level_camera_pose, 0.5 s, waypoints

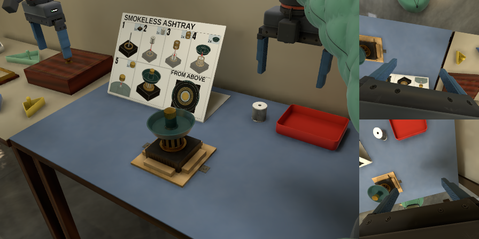R 199 286 576, 0 100 0, 78 0 -63, 110. L -353 289 811, 0 100 0, -77 0 64, 110. Base. Camera 570, -4 55 83, 100 7 0
R550572394500600500578500437110 L412572453500600500423500564110 B500500500

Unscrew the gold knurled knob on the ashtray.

L452582435500600500452500588047
